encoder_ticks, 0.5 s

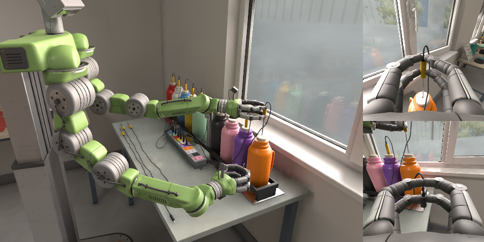R joints 34 -10 56 41 111 -70 16, 655 -325 219, 90 43 0, 43 -90 0, 0, tips 18 -6 130, 18 5 130, -18 10 128, -18 -10 128. L joints -25 28 47 26 46 -17 53, 796 -177 395, 83 -56 0, -56 -83 -1, 2, tips 19 8 146, 18 -9 146, -18 -12 146, -18 12 146. Torso joints 684. Base. Camera 234 -1089 791, 22 89 -39, 97 -24 -1
2437,1932,2686,2517,3310,1247,2234,0,18,-6,130,18,5,130,-18,10,128,-18,-10,128,1768,2365,2587,2343,2570,1853,2650,2,19,8,146,18,-9,146,-18,-12,146,-18,12,146,684,0,0,2048

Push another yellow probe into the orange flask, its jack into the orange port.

2437,1932,2686,2517,3310,1247,2233,0,19,14,113,18,-24,103,-18,-18,105,-18,18,105,1769,2367,2559,2364,2588,1858,2624,0,19,1,144,18,-1,142,-18,-3,143,-18,3,142,684,0,0,2048
